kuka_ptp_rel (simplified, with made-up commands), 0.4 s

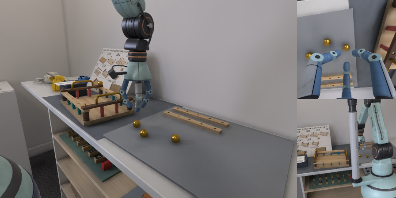R joints -7 19 119 -1 35 -47, 402 50 90, 0 1 -100, 59 81 1, 34, tips 0 -25 146, 21 12 146, -22 13 146. Torso joints 280. Base. Camera 33 -362 284, 69 66 -30, 70 -71 3

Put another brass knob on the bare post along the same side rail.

PTP_REL {A1 0.10, A2 4.11, A3 0.32, A4 -0.35, A5 -4.31, A6 0.07}
GRIP(33.8)
